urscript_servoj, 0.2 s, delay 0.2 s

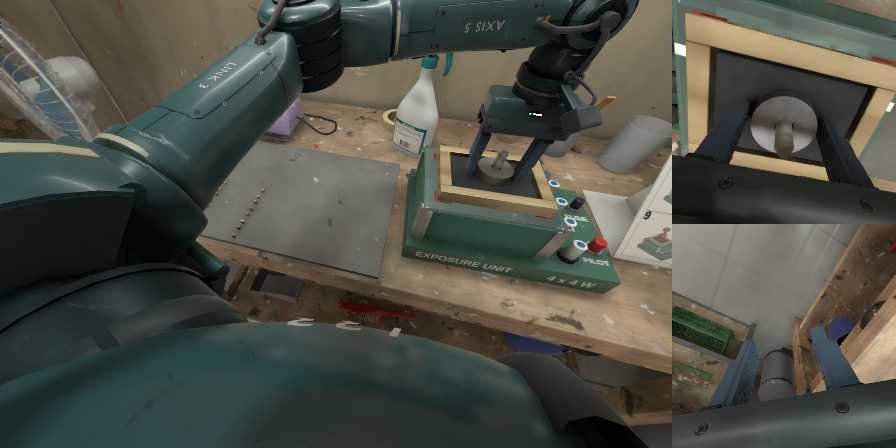R joints 104 92 -83 131 -77 106 -109, 289 -366 163, 1 -1 -100, 49 87 -1, 50. L joints 99 13 -91 69 -82 95 -100, 534 41 148, 0 1 -100, -39 92 0, 65. Torso joints 386. Base. Head 36 50. Camera 92 45 429, 52 38 -77, 59 -81 0
servoj([1.8085, 1.6017, -1.4463, 2.2946, -1.3454, 1.8463, -1.9098]) # right
rq_move(139) # right
servoj([1.7307, 0.2243, -1.5810, 1.2093, -1.4385, 1.6529, -1.7523]) # left
rq_move(105) # left
set_torso([0.386])
set_base([0.000, 0.000, 0.0000])
set_head([0.6275, 0.8740])

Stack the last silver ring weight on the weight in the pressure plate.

servoj([1.7853, 0.2191, -1.5513, 1.1813, -1.4052, 1.7126, -1.7668]) # left
set_base([0.000, 0.000, -0.0001])
set_head([0.6246, 0.8736])
